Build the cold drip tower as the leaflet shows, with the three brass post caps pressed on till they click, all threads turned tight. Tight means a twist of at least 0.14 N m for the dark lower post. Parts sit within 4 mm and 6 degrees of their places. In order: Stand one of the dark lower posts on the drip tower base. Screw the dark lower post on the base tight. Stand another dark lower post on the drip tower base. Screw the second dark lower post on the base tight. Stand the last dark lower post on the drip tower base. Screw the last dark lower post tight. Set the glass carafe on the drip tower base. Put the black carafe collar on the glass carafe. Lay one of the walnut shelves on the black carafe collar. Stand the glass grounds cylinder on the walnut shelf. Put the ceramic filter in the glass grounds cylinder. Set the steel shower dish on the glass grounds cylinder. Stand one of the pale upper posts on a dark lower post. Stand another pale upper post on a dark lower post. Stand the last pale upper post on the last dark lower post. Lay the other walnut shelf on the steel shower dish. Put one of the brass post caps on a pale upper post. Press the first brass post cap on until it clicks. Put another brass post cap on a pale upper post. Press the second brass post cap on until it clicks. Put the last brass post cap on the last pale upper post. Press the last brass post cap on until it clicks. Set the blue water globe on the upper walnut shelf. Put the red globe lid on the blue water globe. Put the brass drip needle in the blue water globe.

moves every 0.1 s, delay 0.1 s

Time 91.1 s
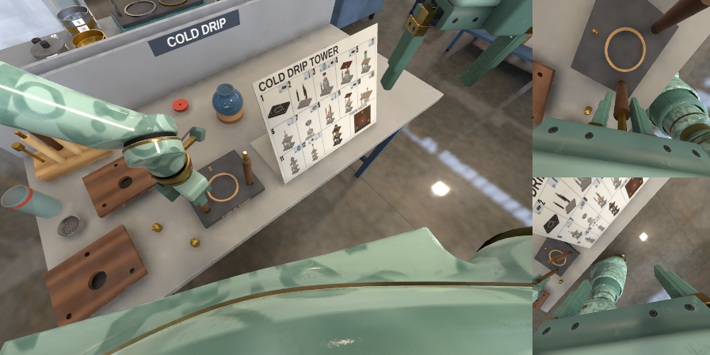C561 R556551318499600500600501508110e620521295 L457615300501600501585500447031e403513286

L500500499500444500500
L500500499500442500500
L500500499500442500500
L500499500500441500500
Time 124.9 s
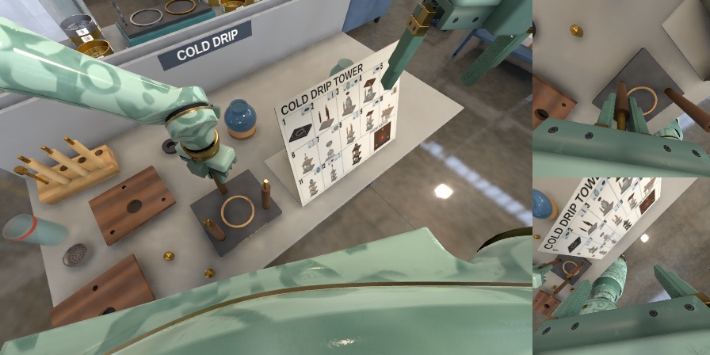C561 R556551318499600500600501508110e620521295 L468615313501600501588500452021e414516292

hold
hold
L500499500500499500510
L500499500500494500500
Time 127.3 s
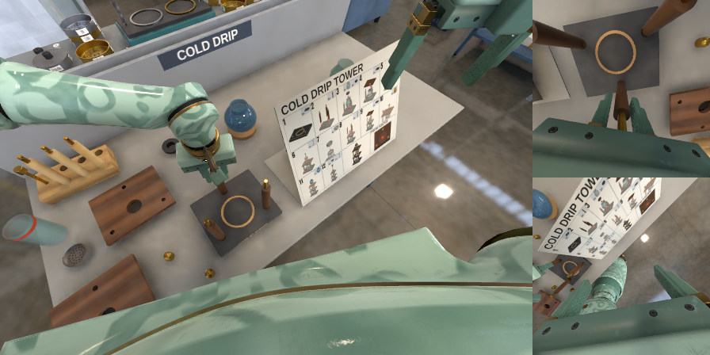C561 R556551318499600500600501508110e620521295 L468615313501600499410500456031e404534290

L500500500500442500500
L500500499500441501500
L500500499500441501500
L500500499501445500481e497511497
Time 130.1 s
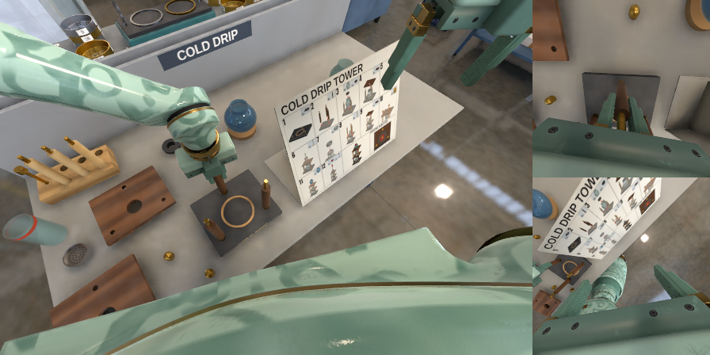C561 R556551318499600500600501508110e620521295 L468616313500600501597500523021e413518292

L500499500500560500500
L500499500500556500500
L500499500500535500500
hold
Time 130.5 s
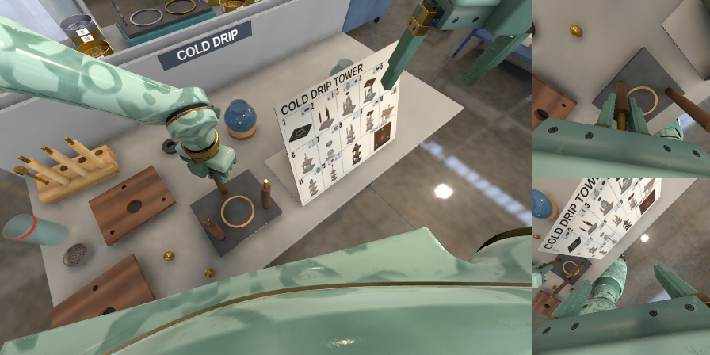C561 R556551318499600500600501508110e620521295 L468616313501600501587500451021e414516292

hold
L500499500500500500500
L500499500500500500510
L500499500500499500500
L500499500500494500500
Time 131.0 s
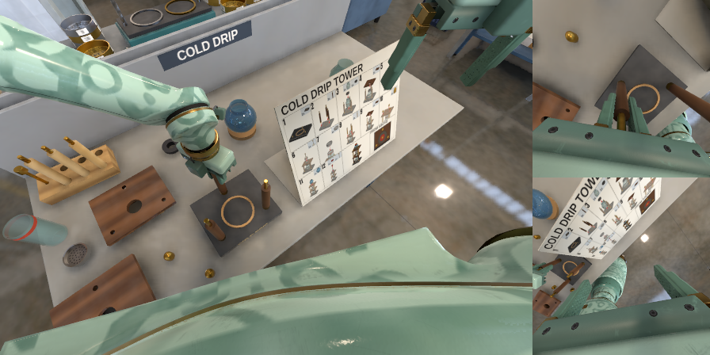C561 R556551318499600500600501508110e620521295 L468616313501600501587500450031e414516292

L500499499500474500500
L500500499500453500500
L500500499500443500500
L500500499500441500500e498503500
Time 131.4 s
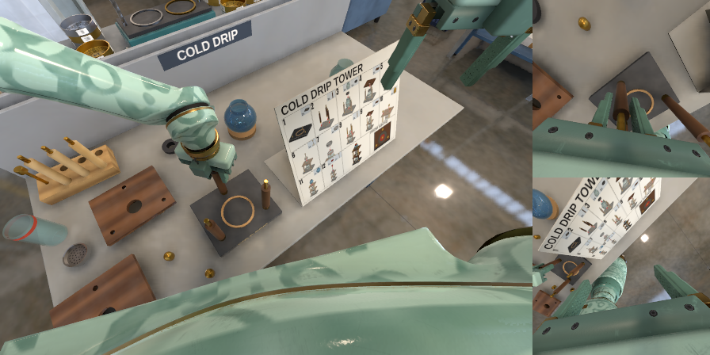C561 R556551318499600500600501508110e620521295 L468616313500600501600500496031e413517292

L500500499500441500500
L500499500500441500500
L500499500500441500500
L500500500501441500500
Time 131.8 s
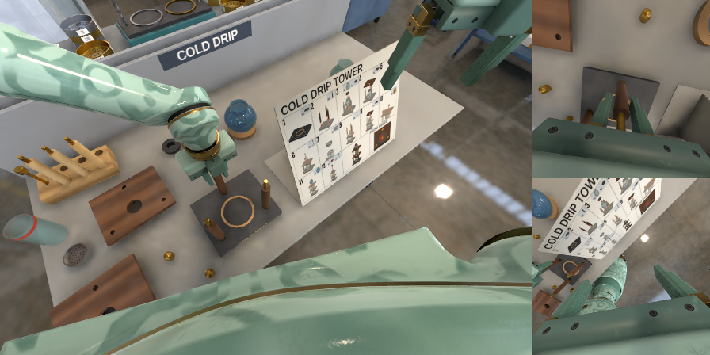C561 R556551318499600500600501508110e620521295 L468615313499600501567500574031e412520292

L500500499501441500500
L500499500500441500500
L500500499500441500500
L500500500501441500500
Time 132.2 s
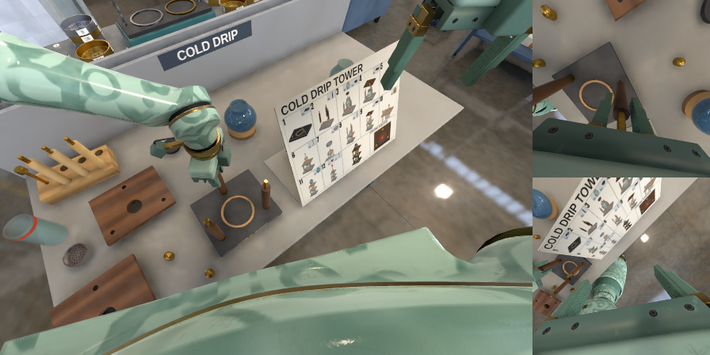C561 R556551318499600500600501508110e620521295 L468615313499600500485500599031e410524292

L500500499500441500500
L500499500500441500500
L500500500501441500500
L500500500501441500500
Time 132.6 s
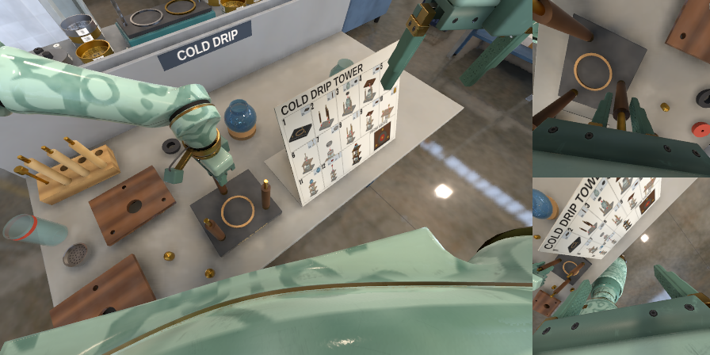C561 R556551318499600500600501508110e620521295 L468615313499600500414500551031e407529291

L500500499500441500500
L500499499500441500500e495510498
L500500499500441500500
L500500499500441500500
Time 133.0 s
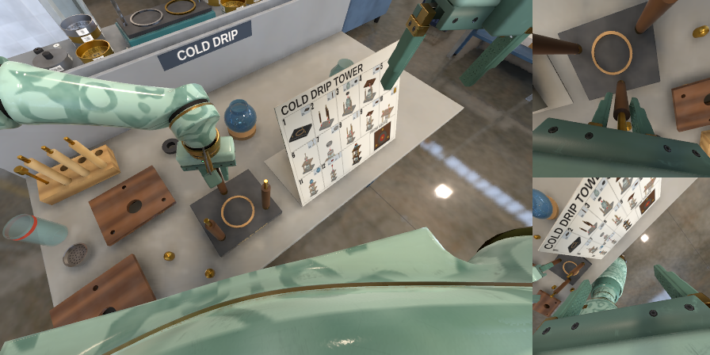C561 R556551318499600500600501508110e620521295 L468615313500600500406500466031e404534290

L500500500500441500500
L500500499500442500500
L500500499500441500500
L500499499500445500482
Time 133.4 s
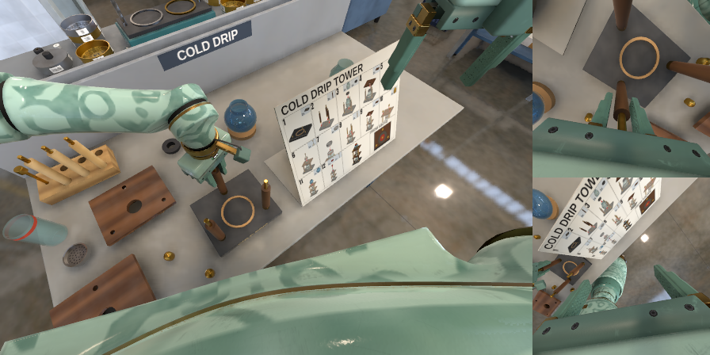C561 R556551318499600500600501508110e620521295 L468616313501600500466500406031e402541288

L500499500500464501500
L500500500500489501500
L500500500500520500500
L500500500500546500500e504484504
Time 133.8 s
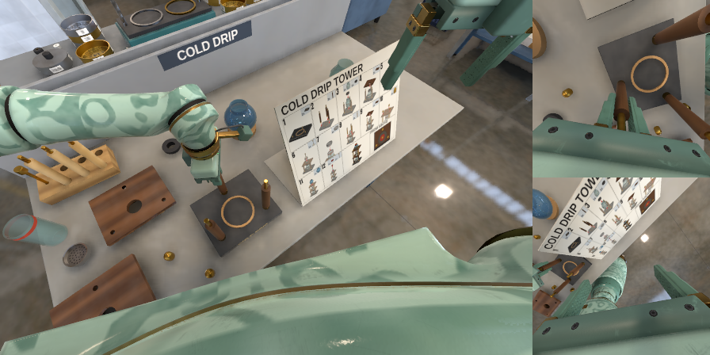C561 R556551318499600500600501508110e620521295 L468615313501600500504500400021e402543288

L500500500500558500500
L500500500500560500500
L500500500500559501500
L500500500500560500500
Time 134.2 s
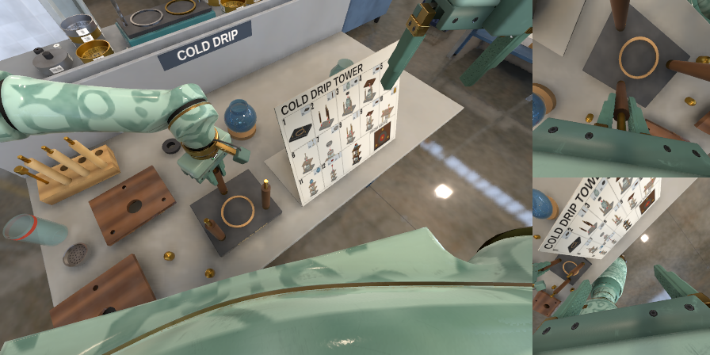C561 R556551318500600500600500508110e620521295 L468616313501600499428500431021e404535290

L500500500500560500500
L500500500501559500500
L500500501501559500500
L500500501500560500500
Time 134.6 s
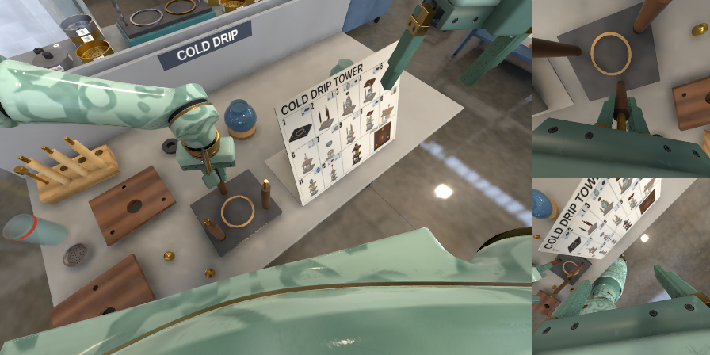C561 R556551318500600500600500508110e620521295 L468616313500600499401500512021e406530291

L500500500501560500500
L500500500501560500500
L501500501500560500500
L501500500500560500500
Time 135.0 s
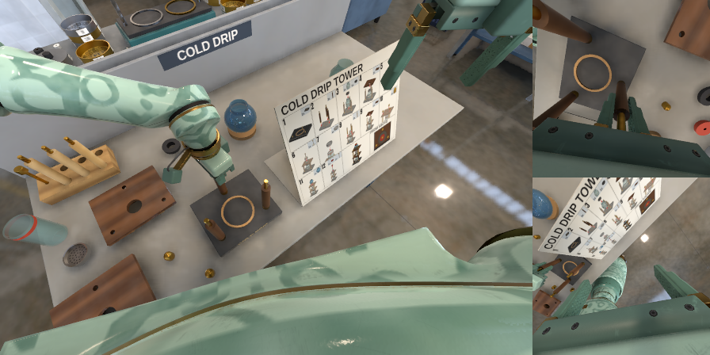C561 R556551318499600500600501508110e620521295 L467616313499600500447500585021e409525292

L501500500500560500500e506488501
L501500500500559500500
L500500500500559500500
L500500500500560500500
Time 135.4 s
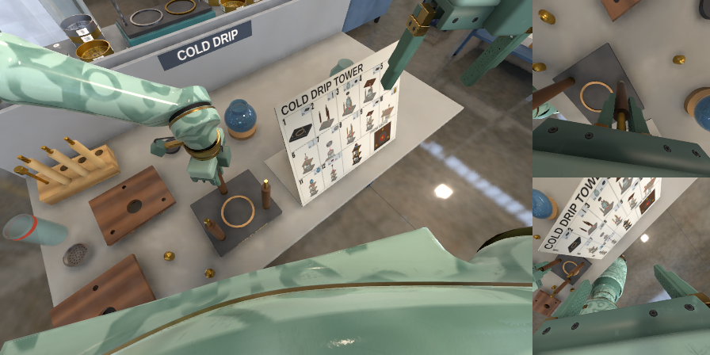C561 R556551318500600500600500508110e620521295 L468616313499600501533500594021e412521292

L500500500500560500500
L500500500500559500500
L500500500500559500500
L500500500500560500500
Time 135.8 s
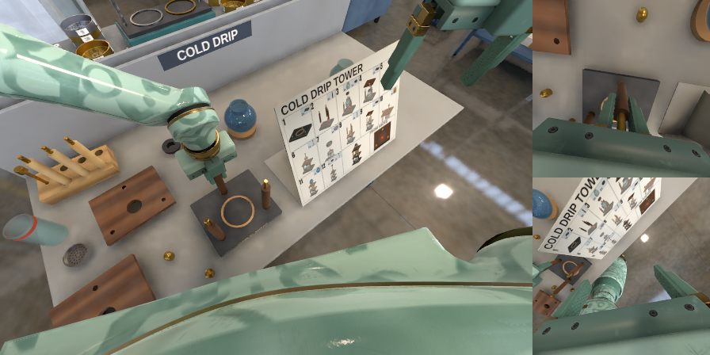C561 R556551318499600500600501508110e620521295 L468616313500600501594500534021e413518292

L500500500500560500500
L500500500500555500500
L500500500500535500500
hold
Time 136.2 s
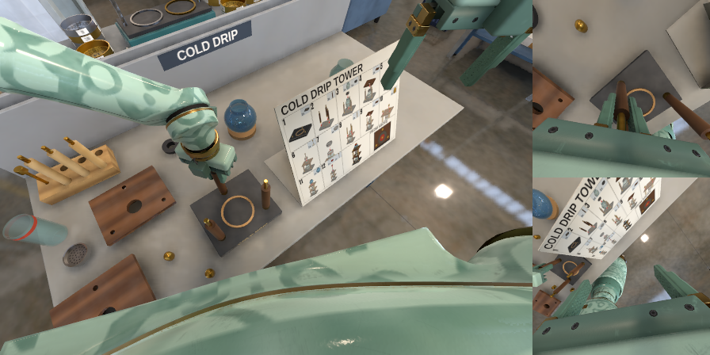C561 R556551318499600500600501508110e620521295 L468616313501600501589500454021e414516292

L500500500500502500500
hold
L500500500500500500510
L500500500500499500500
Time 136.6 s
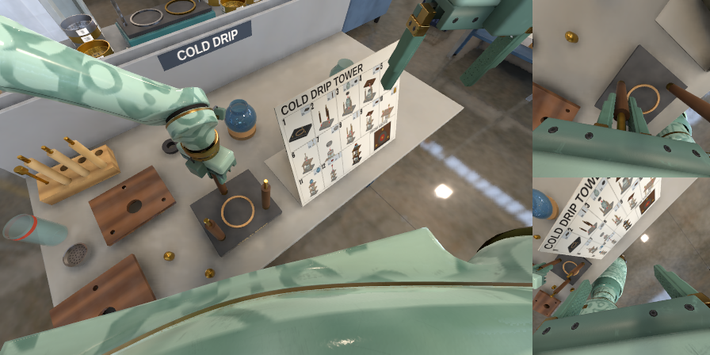C561 R556551318499600500600501508110e620521295 L468616313501600501587500450023e414516292

L500499499500494500500
L500499499500474500500
L500499499500453500500
L500500500500443500500e498502500
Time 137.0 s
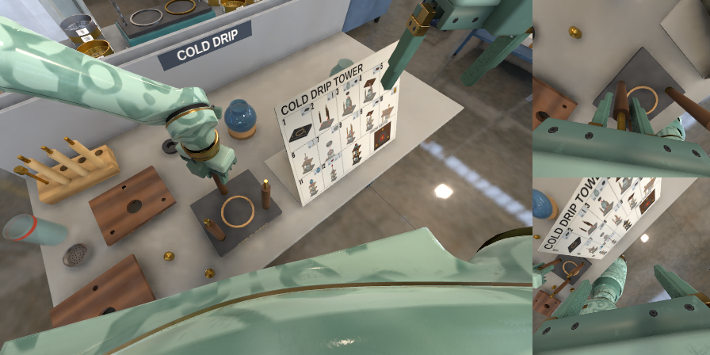C561 R556551318499600500600501508110e620521295 L468616313501600501597500474031e414517292

L500500500500441500500
L500500499500441500500
L500500499500441500500
L500500499500441500500
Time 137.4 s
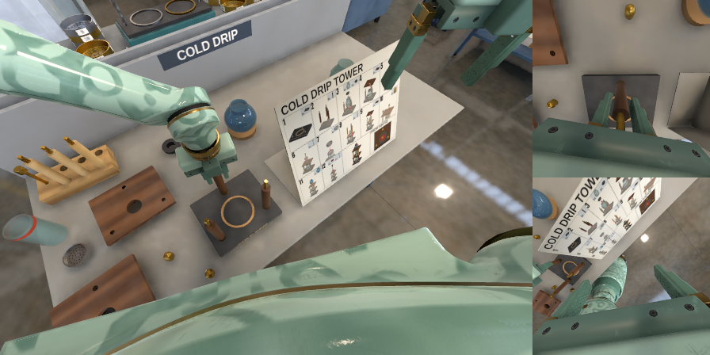C561 R556551318499600500600501508110e620521295 L468616313500600501581500558031e413519292

L500499500501441500500
L500499500501441500500
L500499500500441500500
L500500500500441500500
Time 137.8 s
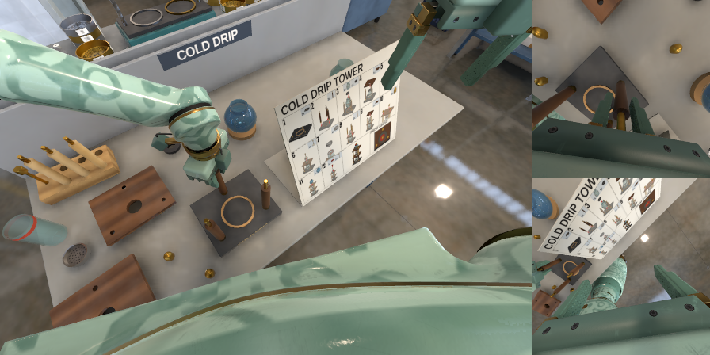C561 R556551318499600500600501508110e620521295 L468615313499600501507499600031e410522292

L500500500501442500500
L500500499500441500500
L500500499500441500500
L500500500500441500500
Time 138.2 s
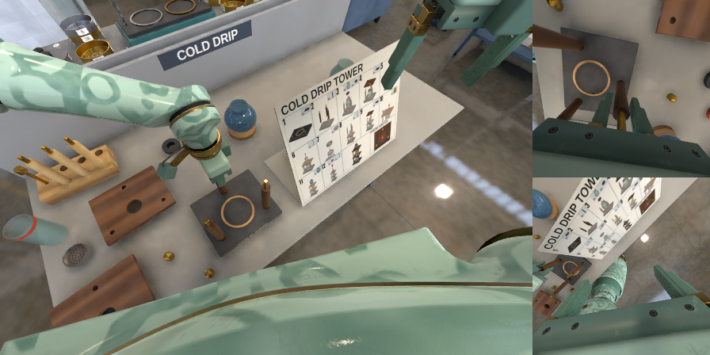C561 R556551318499600500600501508110e620521295 L468616313499600499427500569031e408527291

L500500500501441500500
L500500499501441500500e495509498
L500499499500442500500
L500499499500441500500
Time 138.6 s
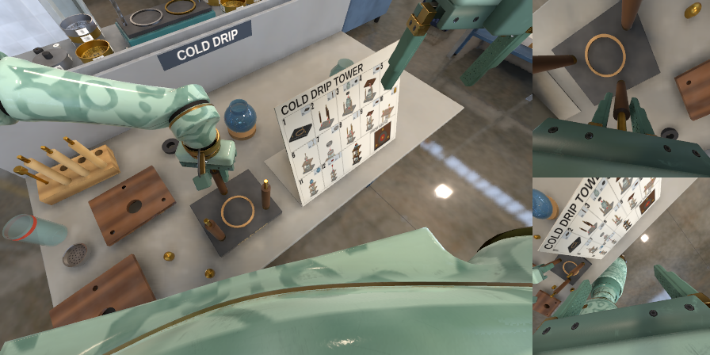C561 R556551318499600500600501508110e620521295 L468616313500600500401500488031e405532290

L500500500500441500500
L500500499500442500500
L500500499500445500481
L500500499500464500500
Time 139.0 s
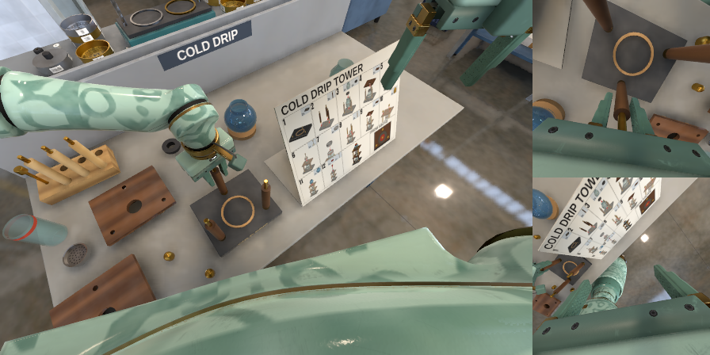C561 R556551318499600500600501508110e620521295 L468616313501600500445500416031e403538289

L500500500500489500500
L500500500500519500500
L500500500500543500500
L500500500500554500500
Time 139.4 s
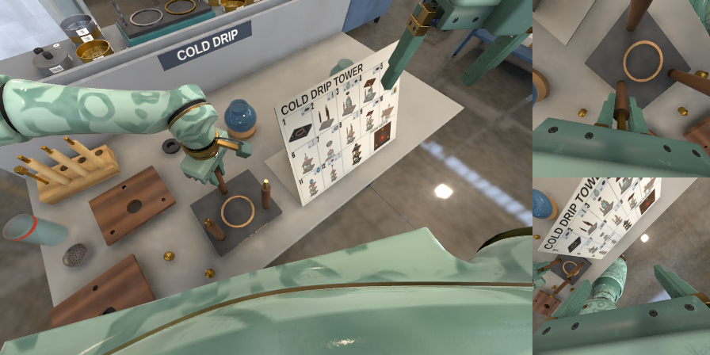C561 R556551318499600500600501508110e620521295 L468616313501600500446500416021e403537289

L500500500500556500500
L500500500500557500500e508483504
L500500500500557500500
L500500500500556500500
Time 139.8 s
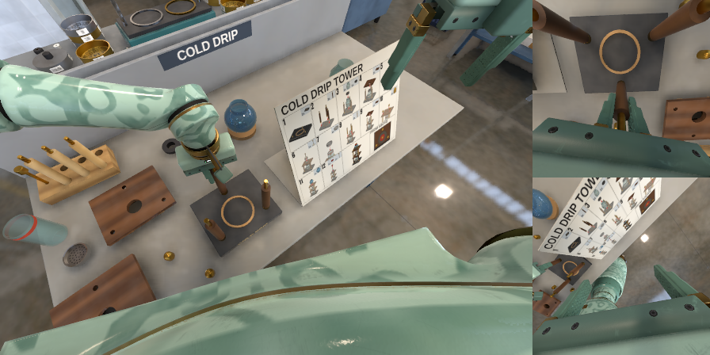C561 R556551318500600500600500508110e620521295 L468616313501600499401500484021e406531291

L500500500501556500500
L500500500501556500500
L500500500500557500500
L500500500500557500500
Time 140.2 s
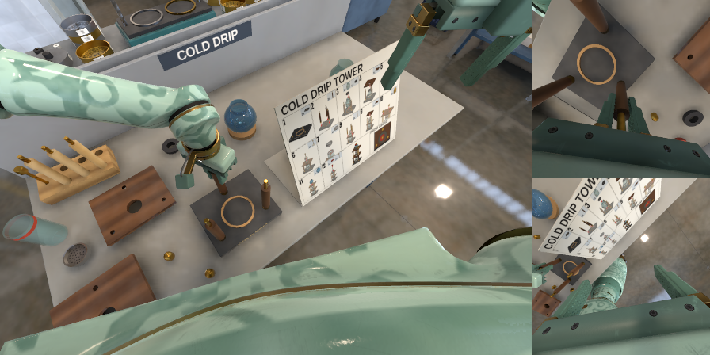C561 R556551318500600500600500508110e620521295 L468616313500600499422500563021e408526292

L500500500501556500500
L500500500500556500500
L500500500500556500500
L500500500500556500500
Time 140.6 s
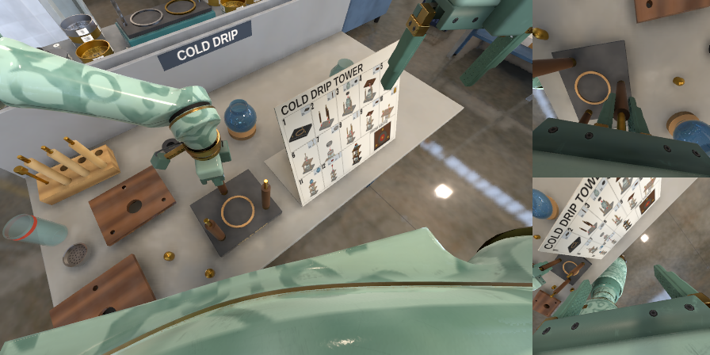C561 R556551318499600500600501508110e620521295 L468616313499600500495500600021e411522292

L500500500500556500500
L500500500500556500500
L500500500500555500500
L500500500500545500500
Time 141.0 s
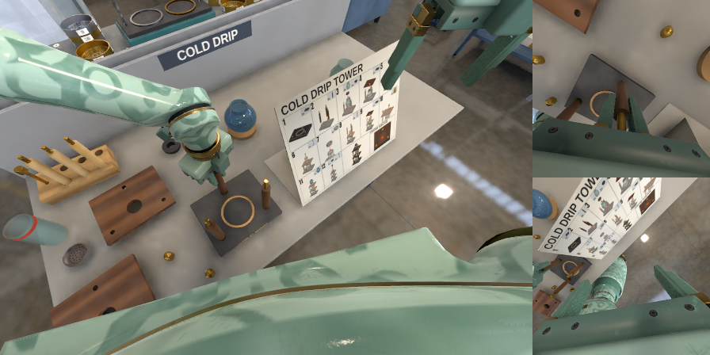C561 R556551318499600500600501508110e620521295 L468616313500600501571500570021e412519292

L500500500500534500500
L500500500500529500500
L500500500500528500500
L500500500500528500500
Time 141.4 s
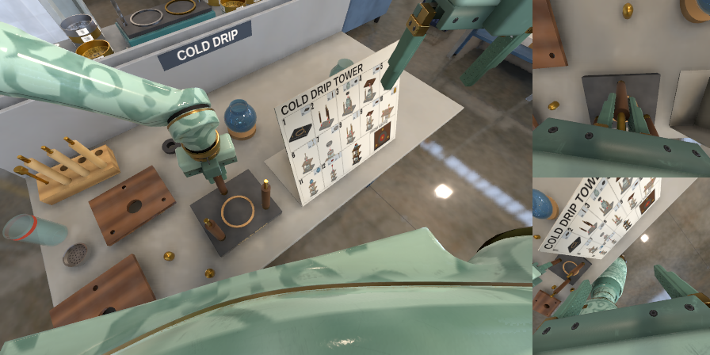C561 R556551318499600500600501508110e620521295 L468616313500600501596500526021e413518292

L500500500500528500500
L500500499500528500500
L500500499500529500500
L500499499500529500500
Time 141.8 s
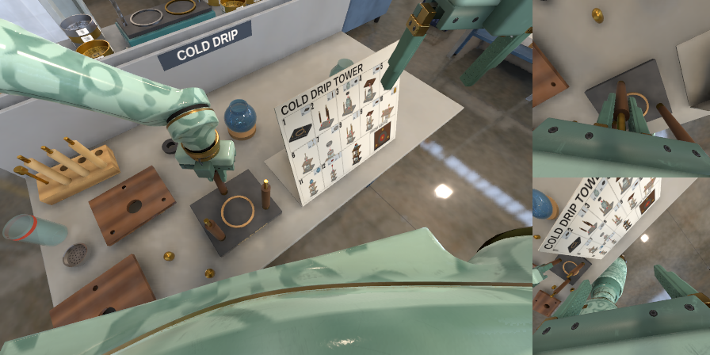C561 R556551318499600500600501508110e620521295 L468616313501600501599500486021e414516292

L500499500500527500500
L500499500500520500500
L500500500500513500500
L500500499500507500500
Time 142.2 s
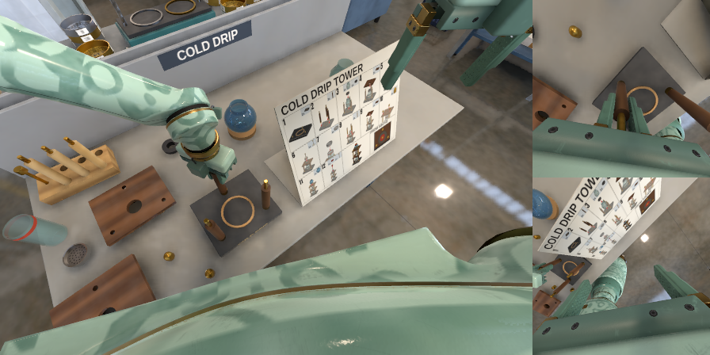C561 R556551318499600500600501508110e620521295 L468616313501600501589500454021e414516292

hold
hold
L499500499500500500513
hold
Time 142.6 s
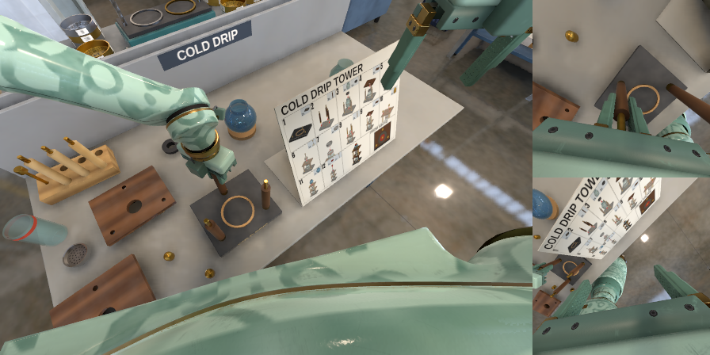C561 R556551318499600500600501508110e620521295 L468616313501600501587500451021e414516292

L500499500
hold
L500498500
L500491499
